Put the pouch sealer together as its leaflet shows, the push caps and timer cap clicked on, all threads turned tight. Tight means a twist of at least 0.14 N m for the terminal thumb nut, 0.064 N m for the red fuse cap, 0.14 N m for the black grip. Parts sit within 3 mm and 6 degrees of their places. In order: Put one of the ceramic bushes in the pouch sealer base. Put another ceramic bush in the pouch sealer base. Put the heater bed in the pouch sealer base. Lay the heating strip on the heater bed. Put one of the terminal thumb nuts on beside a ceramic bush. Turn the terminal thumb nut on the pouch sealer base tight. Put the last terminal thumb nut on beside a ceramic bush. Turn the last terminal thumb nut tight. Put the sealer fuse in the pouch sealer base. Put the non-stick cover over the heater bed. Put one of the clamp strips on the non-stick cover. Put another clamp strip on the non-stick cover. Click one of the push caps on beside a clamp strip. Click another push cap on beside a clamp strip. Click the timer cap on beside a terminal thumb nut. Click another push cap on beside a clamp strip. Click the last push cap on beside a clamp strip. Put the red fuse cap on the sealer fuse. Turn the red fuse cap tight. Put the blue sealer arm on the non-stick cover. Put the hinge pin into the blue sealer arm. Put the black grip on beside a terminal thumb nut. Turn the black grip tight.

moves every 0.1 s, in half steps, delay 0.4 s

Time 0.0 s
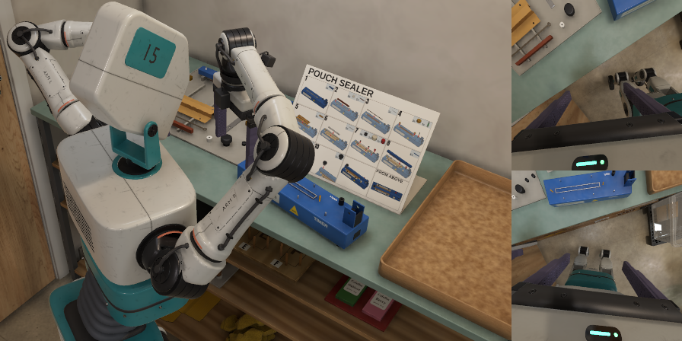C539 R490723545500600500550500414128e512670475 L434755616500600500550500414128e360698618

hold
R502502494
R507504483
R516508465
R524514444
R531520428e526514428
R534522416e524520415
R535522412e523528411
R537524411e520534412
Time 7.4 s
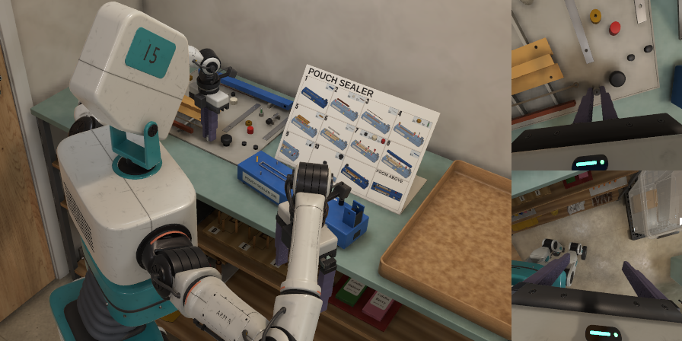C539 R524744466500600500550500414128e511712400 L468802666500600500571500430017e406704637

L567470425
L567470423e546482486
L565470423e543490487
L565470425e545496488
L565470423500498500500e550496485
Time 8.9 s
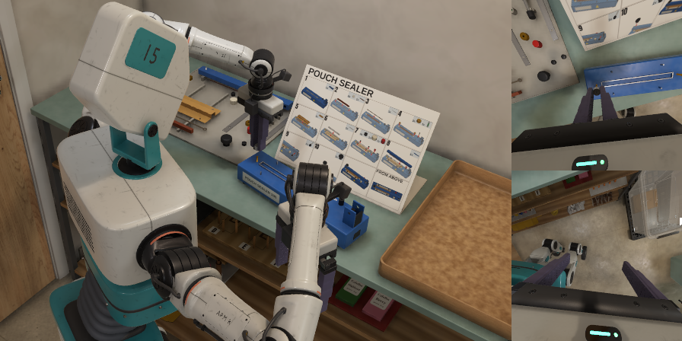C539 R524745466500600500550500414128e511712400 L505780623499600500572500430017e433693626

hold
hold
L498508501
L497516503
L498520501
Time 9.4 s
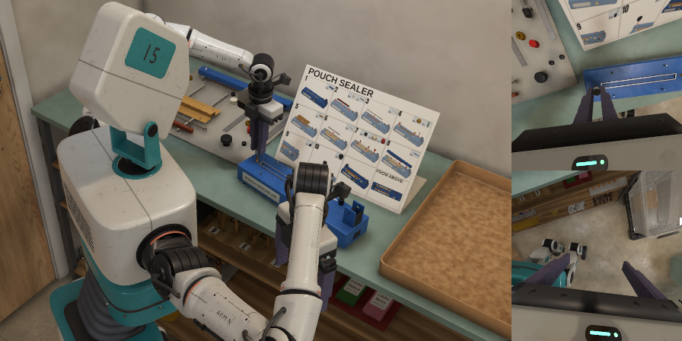C539 R524744466500600500550500414128e511712400 L505782623500600500572500430017e433694627

L500520500
L500518500
L500518500
L500520500
L500518500
L500510500
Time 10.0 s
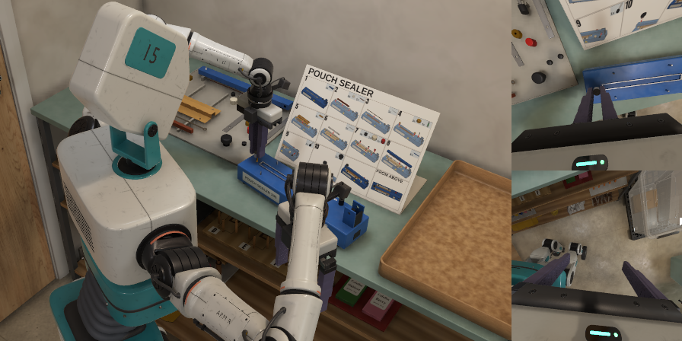C539 R524744466500600500550500414128e511712400 L505786623500600500572500430017e434695627

hold
hold
L500502500500500500510
L500502500500500500507
hold
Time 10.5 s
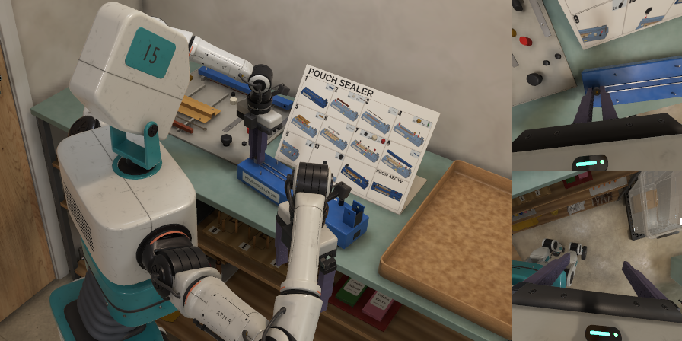C539 R524744466500600500550500414128e511712400 L505790623500600500572500430017e435697628

hold
hold
hold
hold
hold
L500486500
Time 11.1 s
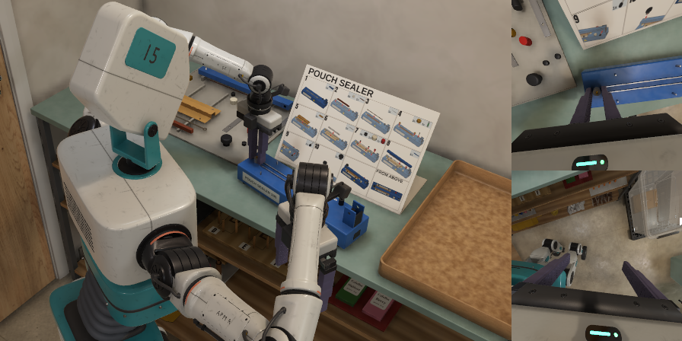C539 R524744465500600500550500414128e511712400 L505791623500600500572500430024e435697628

L498470501
L489446503500498500500
L476430506500494500500
L447430512500484500500
L420442519500474500500
L409448522500470500500
L406450524499470502500e401498512
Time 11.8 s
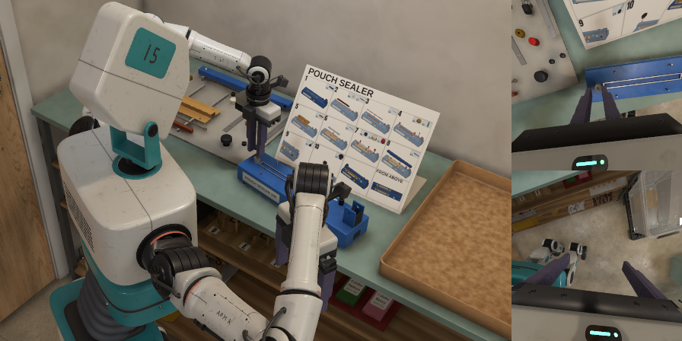C539 R524745466500600500550500414128e511712400 L503782624500600500572500431024e432694627

L406450524499470502500
L406450524499470502500
L406450524499470502500
L407450522499470504500
L413454521499472504500
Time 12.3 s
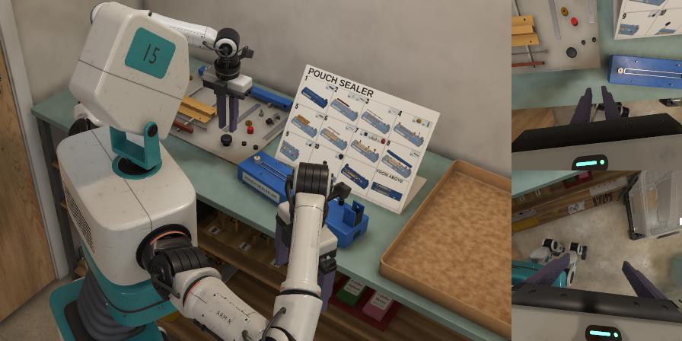C539 R524745465500600500550500414128e511712400 L481766629501600500587499451024e409689630

L422460520499476502500
L442472515499482502500
L464482509501488504500
L484492506501494504500
hold
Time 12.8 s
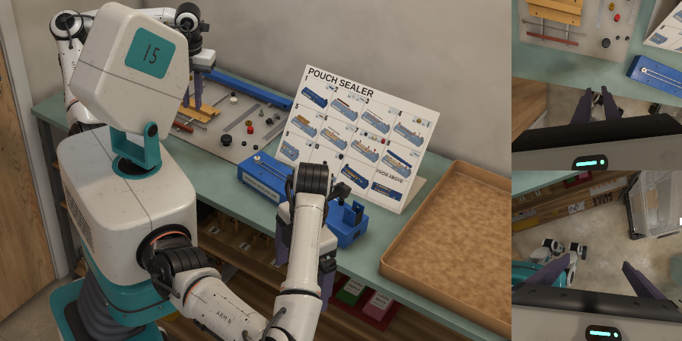C539 R524744465500600500550500414128e511712400 L457752635501600500597499476024e383695630

hold
L500500500
hold
B500500497
B500500491
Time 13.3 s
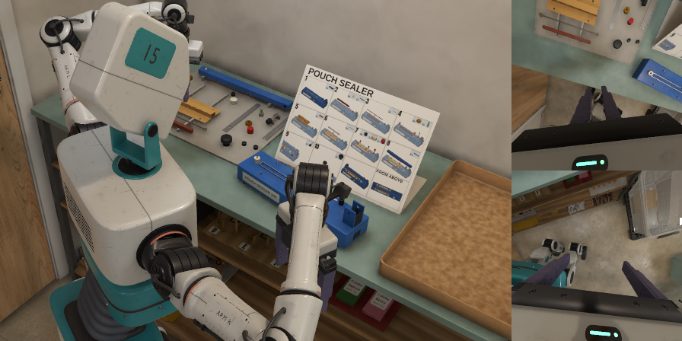C539 R524744465500600500550500414128e511712400 L450749637500600500599500483024e377699630

B500500484
B500500478
B500500472
L502500499 B500500466
B500500460
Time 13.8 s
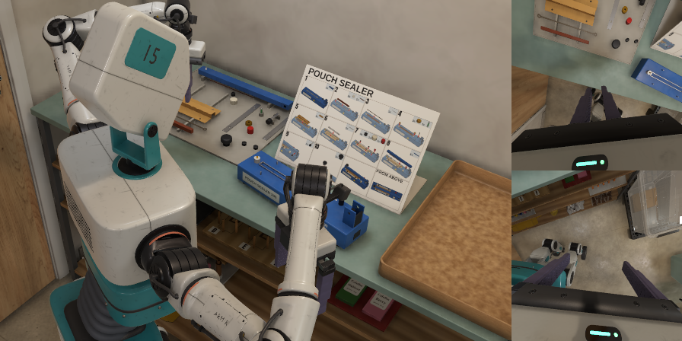C539 R523744464500600500549500413128e510712399 L452749636500600500598500481024e379699630

B500500454
R499500498 B500500449
B500500444
B500500440
B500500436
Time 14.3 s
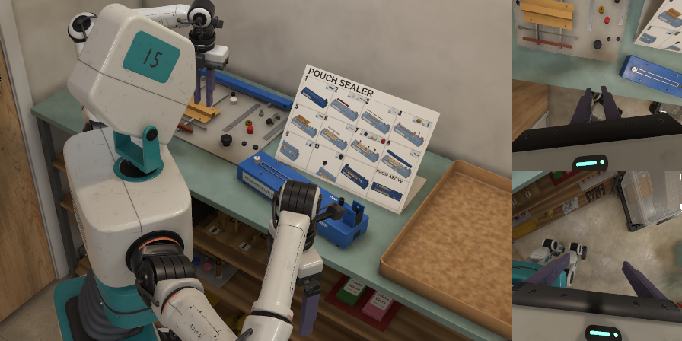C539 R517744452500600500537500407128e497712390 L469749631500600500595500469024e394699634

B500500431
B500500428
B500500425
L502500499 B500500422
B500500420
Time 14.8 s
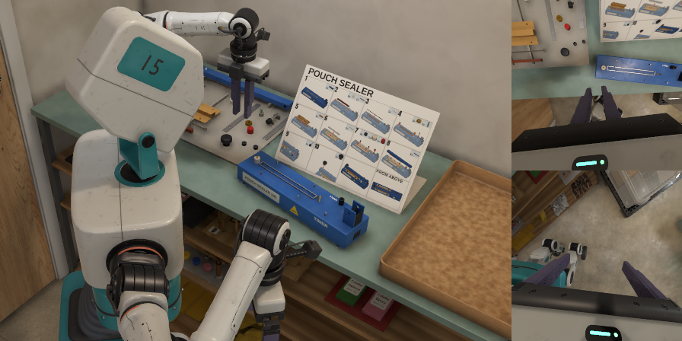C539 R502744432500600500515500401128e469712377 L496749618500600500585500448024e423699638

B500500419
B500500418
B500500417
B500500416
B500500417
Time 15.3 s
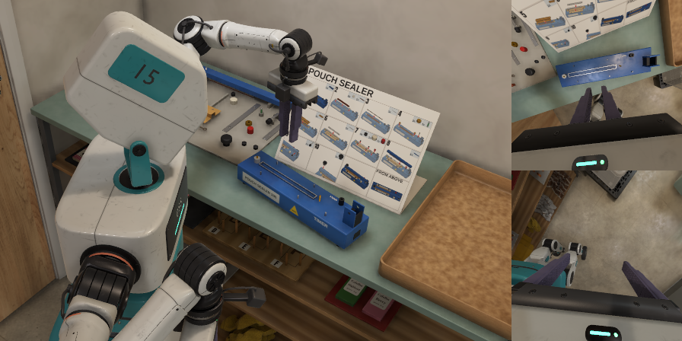C539 R476744412500600500485500401128e430712370 L527749592500600500566500425024e461698633

B500500418
B500500419
B500500421
B500500423
B500500426
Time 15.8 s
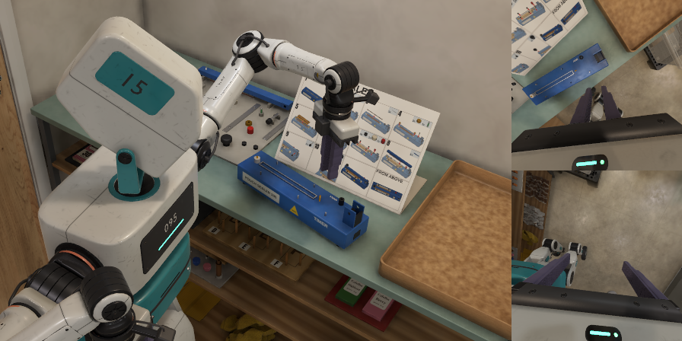C539 R444744401500600500455500411128e386712375 L548749555500600500539500408024e499698615

L499500502 B500500429
B500500433
B500500437
B500500442
B500500447
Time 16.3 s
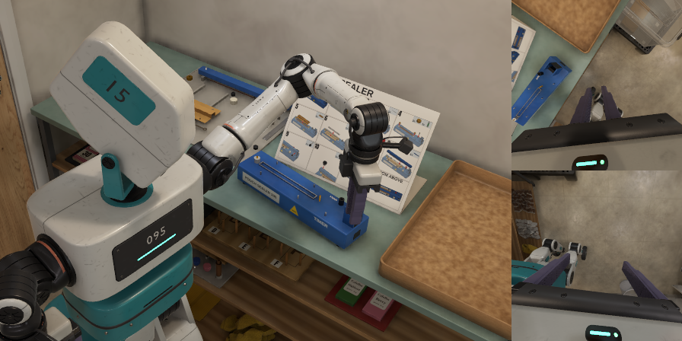C539 R412744400500600500431500428128e349712392 L557749517500600500510500401024e528698588

B500500452
B500500457
B500500462
B500500468
R502500501 L501500502 B500500475
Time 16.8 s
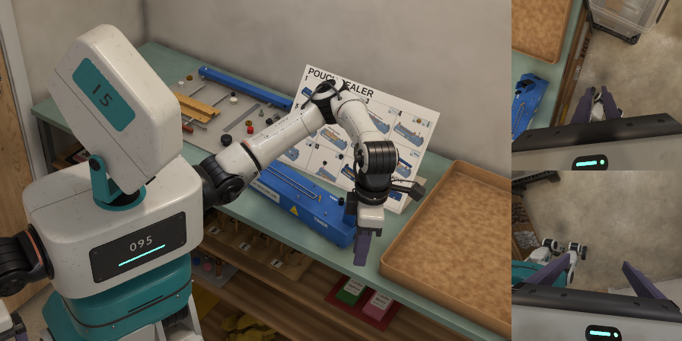C539 R389744405500600500416500446128e324712413 L556749487500600500488500401024e545698561

B500500481
B500500487
R501500498 B500500494
B496500499
B486500500
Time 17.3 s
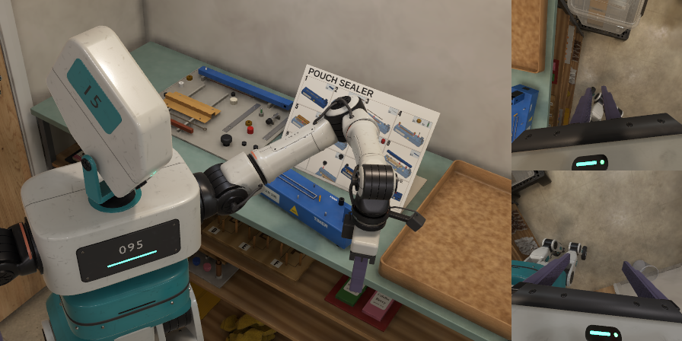C539 R376745411500600500410500457128e313712428 L553749471500600500475500403024e551699545

L499498504 B472500500
B459500500
B449500500
B443500500
B440500500
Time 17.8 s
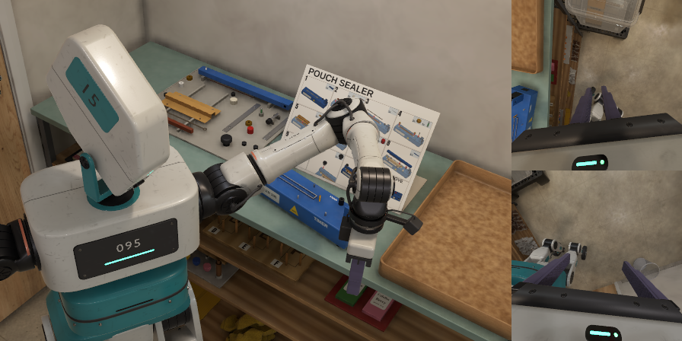C539 R374745414500600500409500458128e310712433 L551749472500600500474500404024e551699544

B441500500
B446500500
B454500500
B465500500
B478500500
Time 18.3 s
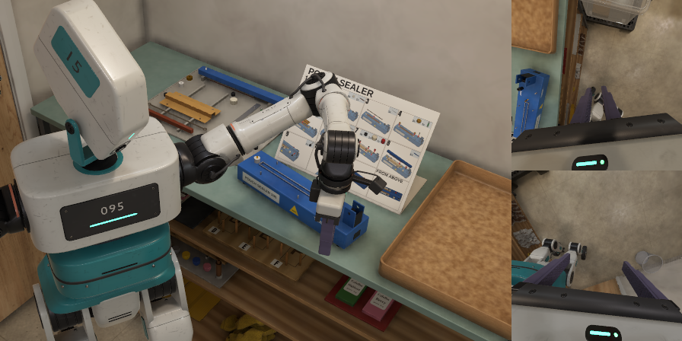C539 R361744442500600500409500458128e298712458 L538749499500600500474500404024e539699569

hold
B500500504
B501500512
B500500521
B500500530
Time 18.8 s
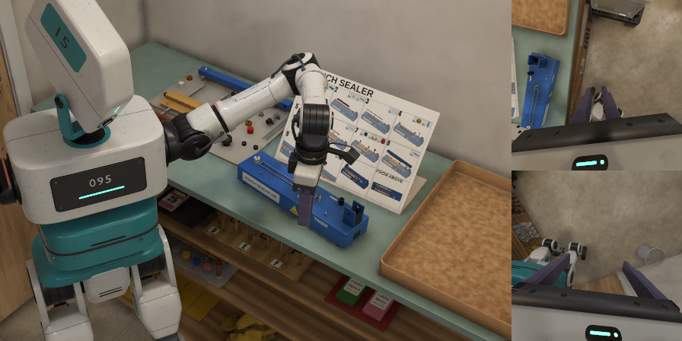C539 R352744461500600500409500458128e289712479 L529749518500600500474500404024e530699590

R502500501 B499500538
L502502501 B499500546
B500500553
B500500559
R502500499 L500500500 B500500564
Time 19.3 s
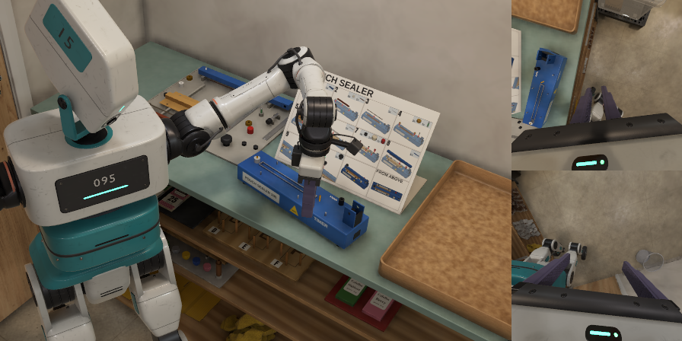C539 R360744456500600500413500451128e293712472 L532749527500600500481500402024e527699598

B500500569
B500500573
B500500577
B500500579
B500500580
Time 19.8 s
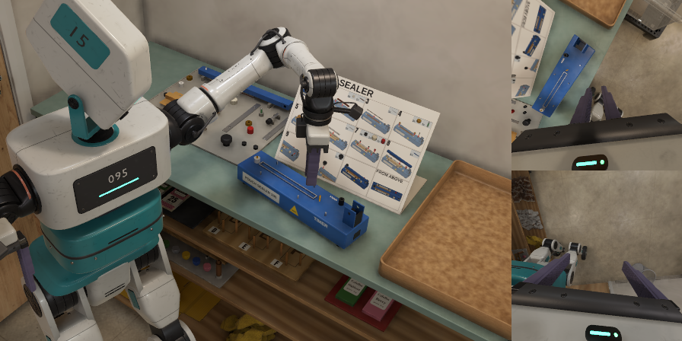C539 R383744449500600500426500433128e313711451 L535749556500600500503500400024e516700623

B500500580
B500500580
B500500579
B500500576
B500500572
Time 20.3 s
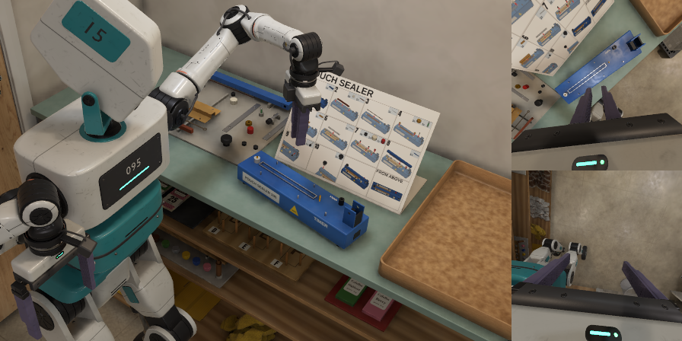C539 R415744448500600500449500414128e348711430 L529749596500600500533500406024e490700654

B500500568
B500500563
B500500556
B500500550
B500500543
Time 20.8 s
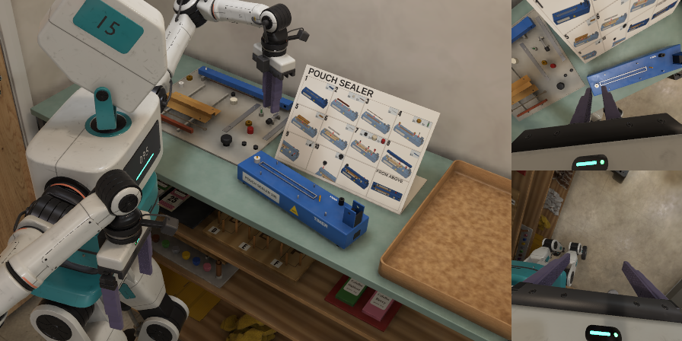C539 R445744457500600500476500403128e387711419 L511749631500600500559500419024e457700675

B500500535
R499500498 B500500526
L502500499 B500500518
B500500510
hold
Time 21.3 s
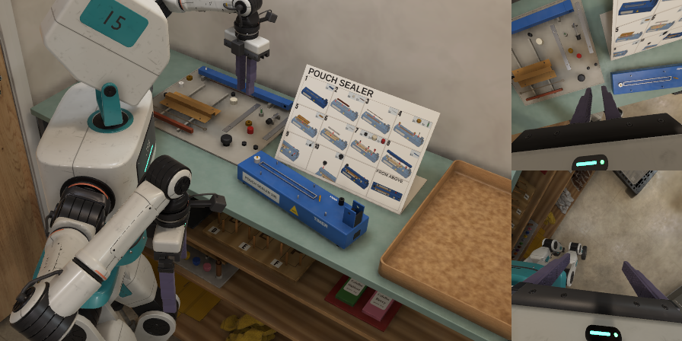C539 R464744467500600500495500400128e415711419 L494749651500600500573500432024e431700684

hold
hold
hold
L495500511500498500510
L487500525
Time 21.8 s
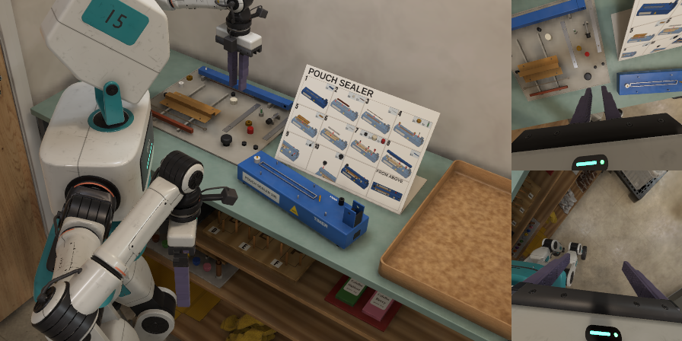C539 R468744470500600500500500400128e424712420 L490749655500600500577500436024e423699685

L474502547500494500500e472536517
L466504563500492500500e460540518
L466502563500492500500e465542515
L468502555502494501500e479550515
L471502550501494502500e484546512
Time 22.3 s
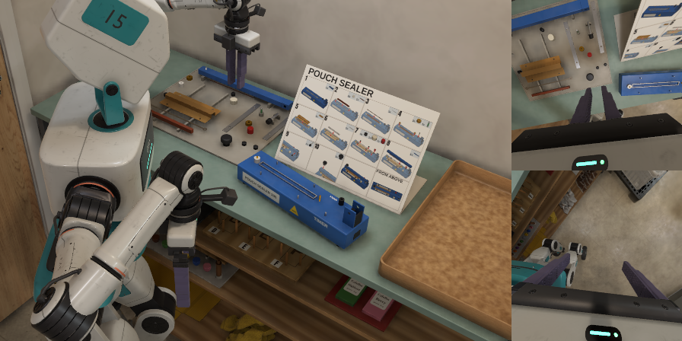C539 R468745470500600500500500400128e423712420 L488749659500600500577500437024e422702686

L471504552501494502500e474524505
L470506554502492501500e457500498
L468506555502492501500e444474491
L465510559501492502500e438456483
L462520570501490502500e433444473
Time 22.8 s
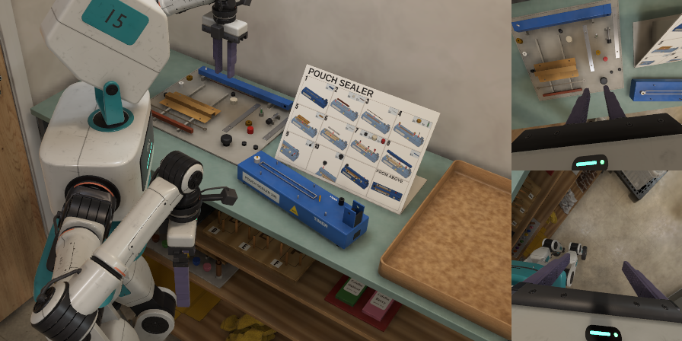C539 R468744470500600500500500400128e423712420 L479750674500600499581499442034e414715691

L456528581502490501500e436436463
L453534586502488499500e447454468
L453540585502488499500e461486483
L456548581500488500500e473502492
L457552579502488501500
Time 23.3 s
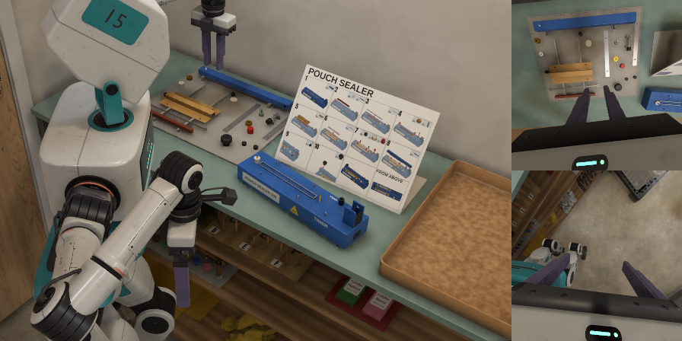C539 R468745470500600500500500400128e423712420 L470754692500600499586500449034e399708687

L458552577502490501500
L458552577502490501500
L458552577502488501500e496524507
L458552577502488501500e503528511
L459552578502488501500
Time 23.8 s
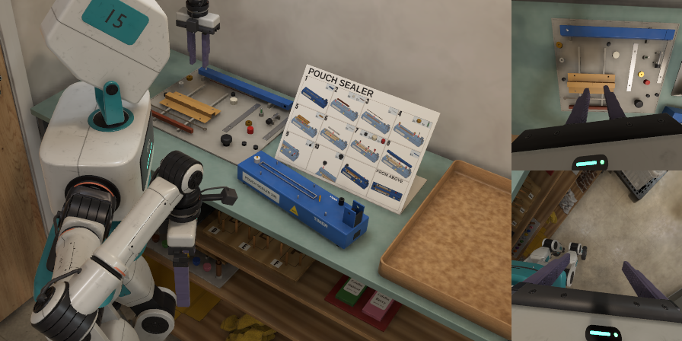C539 R468744470500600500500500400128e423712420 L457766714500600499591499459034e389703683

L460554576502488501500
L464556569502490501500
L472556555502490501500
L485550531
L495538511502496501500
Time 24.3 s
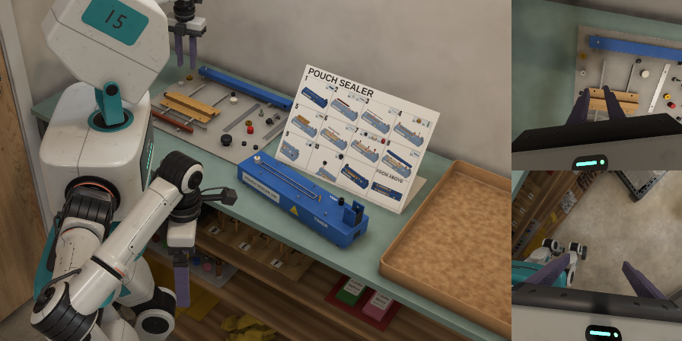C539 R467744470500600500500500400128e423712420 L445781736500600499595499469034e389709685

L499524502
L500512500
hold
hold
hold
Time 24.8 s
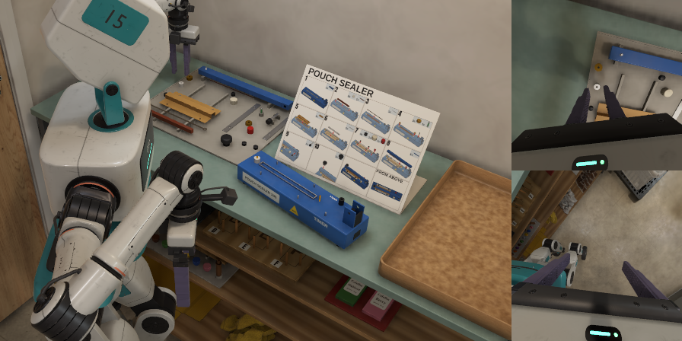C539 R468744470500600500500500400128e423712420 L440794746500600500597500476034e394714688

Le497512503
Le493524504
Le493528504
Le491528502
Le493528502
Le495532503
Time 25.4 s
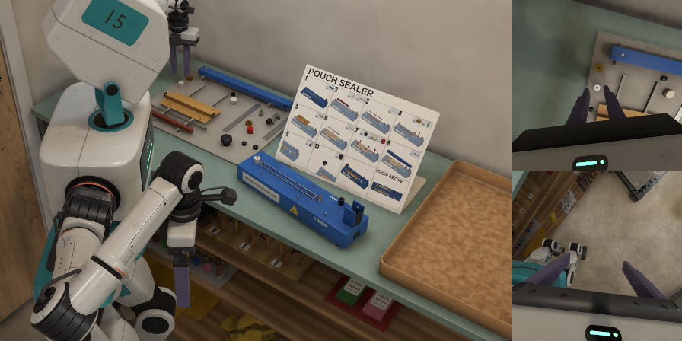C539 R468744470500600500500500400128e423712420 L440795746500600500597500476034e393715688

Le497534503
Le499532504
Le499526502
Le499528502
hold
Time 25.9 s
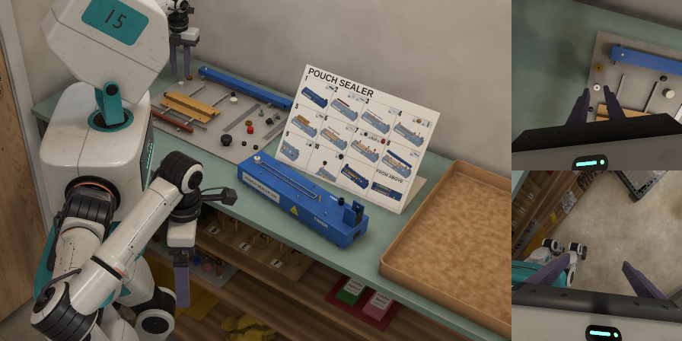C539 R467745470500600500500500400128e423712420 L440795745500600500597500475034e391723688

hold
L500502500
hold
hold
hold
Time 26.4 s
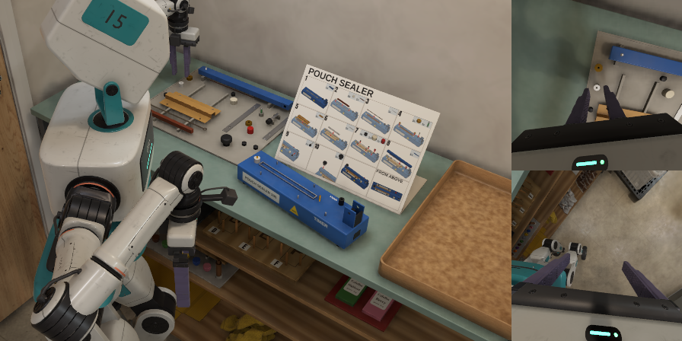C539 R468744470500600500500500400128e423712420 L440795746500600500597500476034e390730689

L501508498e499508502
L501516498
L500526500
L499534498
L499530498
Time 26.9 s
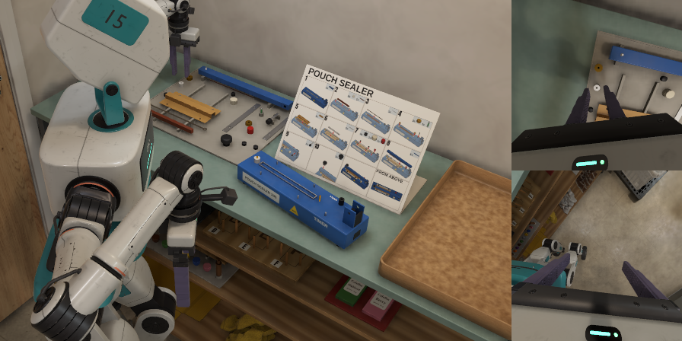C539 R467744470500600500500500400128e423712420 L440795745500600500597500476034e391730689

L501522498
L500514500
L500508500
L500504500
hold
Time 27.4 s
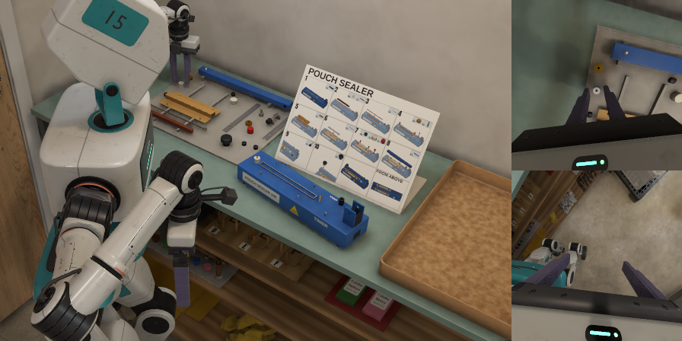C539 R467744470500600500500500400128e423712420 L440803745500600500597500476034e390732688

hold
L500500500499500502476
hold
hold
hold
hold
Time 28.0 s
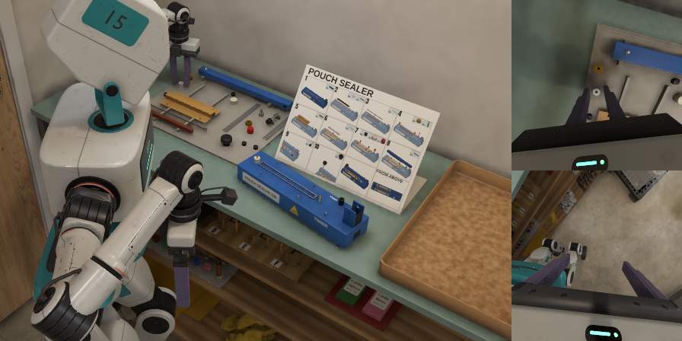C539 R467744470500600500500500400128e423712420 L440804745500600500597500476034e390732689

hold
L500492500
L500480500500500500504
L503460497500502500500
L508436488500504500500e496496501
L522436467500506500500e492500498
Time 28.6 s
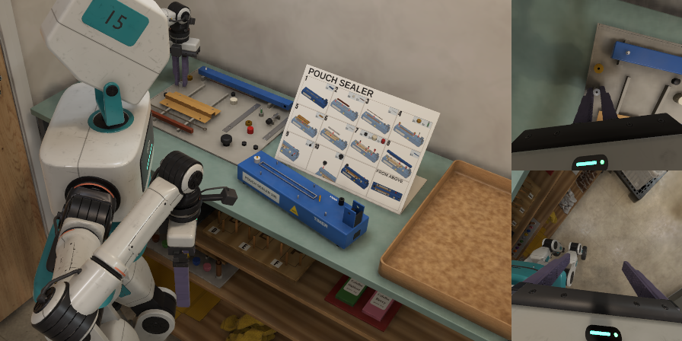C539 R467744470500600500500500400128e423712420 L440804745499600500597501476016e391732689

L541458437498506499500e490500497
L554480418498506499500e492500498
L559492409498506499500e498502499
L561494407498506499500e506502502
L561494407498508499500e515500506
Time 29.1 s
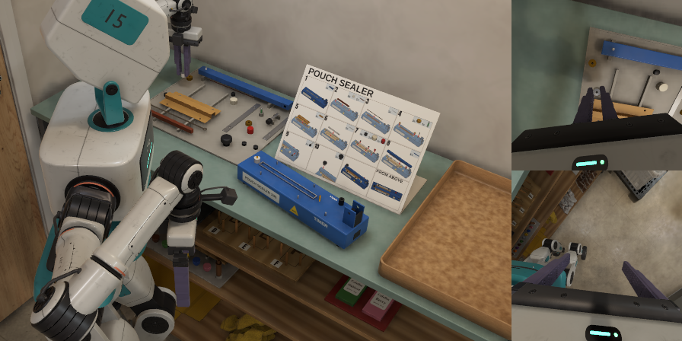C539 R467744470500600500500500400128e423712420 L444791740500600501596500472017e389731688

L561494407498508499500e523500508
L561492407498508499500e531500509
L561490407498508499500e539500511
L559490409498508499500e545500511
L558490410498510499500
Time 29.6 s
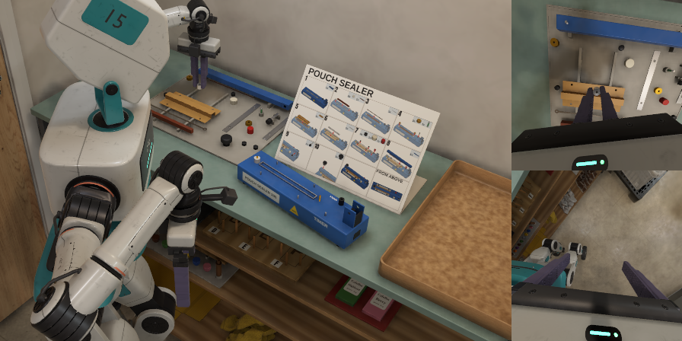C539 R467744470500600500500500400128e423712420 L460788715500600501594501466017e390731688

L559490409498510499500
L559492409498508499500
L561490409498508499500
L561490409498508499500
L559490409498508499500
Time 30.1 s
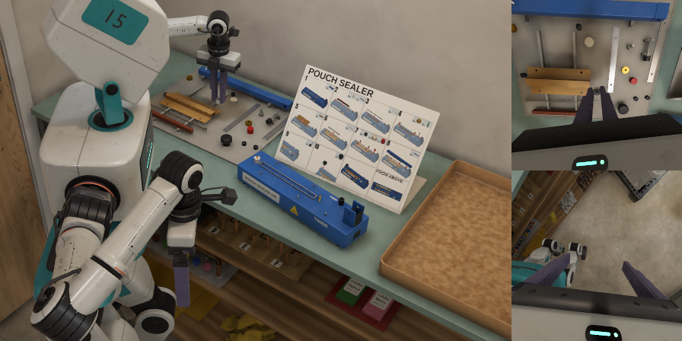C539 R467744470500600500500500400128e423712420 L476785690500600501591501458017e401731691

L558490410498510499500
L558490410500510500500
L559490409500508500500
L561490409498508499500e592492470
L558490410499508498500e587490464
